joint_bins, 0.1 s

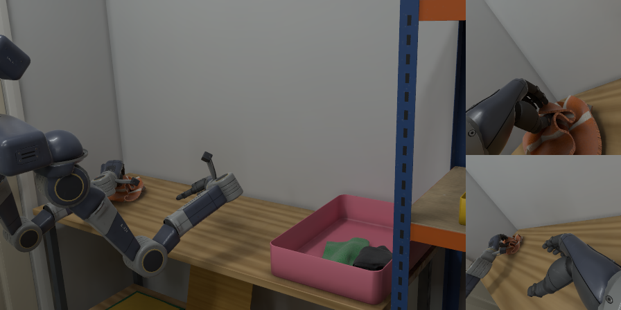R joints 19 40 -6 69 72 -86 7, 582 -114 931, -23 88 -41, 97 26 0, 86, tips 15 -4 125, 21 98 125, 4 97 125, -13 98 121, -28 95 107. L joints 6 26 -13 75 -71 -48 74, 671 329 877, 59 50 -64, -49 -41 -77, 22, tips 15 -28 124, 21 -65 126, 4 -66 125, -12 -66 122, -28 -68 109. Torso joints 509. Base. Camera -602 -1301 1522, 74 62 -28, 63 -77 -5

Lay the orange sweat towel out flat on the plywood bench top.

128 128 128 128 128 128 128 229 128 128 128 128 128 128 128 128 128 128 128 128 128 128 128 128 128 128 129 128 128 128 56 128 126 128 128 130 128 128 130 128 128 130 128 128 129 128 128 128 128 128
